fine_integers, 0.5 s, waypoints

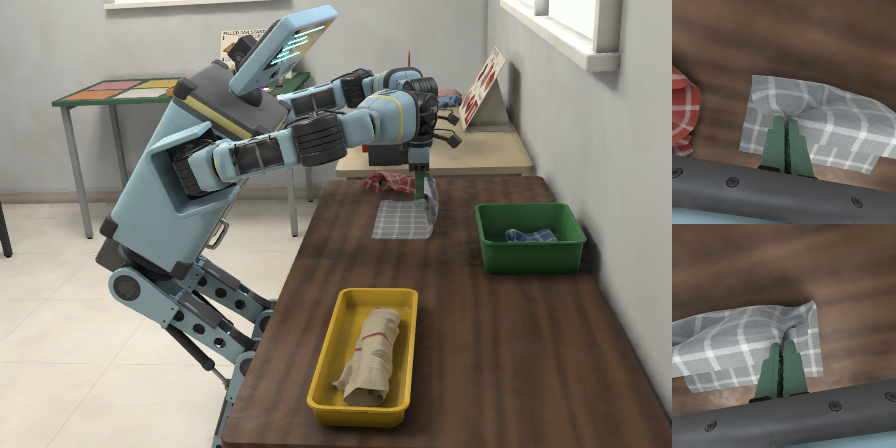R 579 -133 101, 0 4 -100, -1 -100 -4, 2. L 585 38 102, 1 -3 -100, -1 -100 3, 2. Base. Camera 582 -1757 645, -12 93 -35, 99 11 -6
57883,-13313,10140,-30983,154,22,244,58549,3817,10153,31099,-199,133,248,0,0,0

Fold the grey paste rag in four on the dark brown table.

53509,-13292,7860,-31001,146,71,315,54148,3723,7790,31187,-202,25,279,3,-1,0
